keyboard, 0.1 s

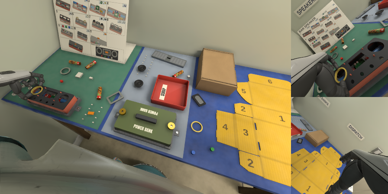R 500 157 2, 0 100 0, 31 0 95, 96, tips 15 -12 123, 21 106 124, 4 106 125. L -468 426 309, 6 100 -1, -30 0 -96, 26, tips 16 -18 107, 17 -74 108, 6 -45 63. Base. Head 18 57. Camera 470, 0 84 54, 100 0 0

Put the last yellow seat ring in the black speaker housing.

L> r5 z5 thumb 0 2 1 index 1 -2 0
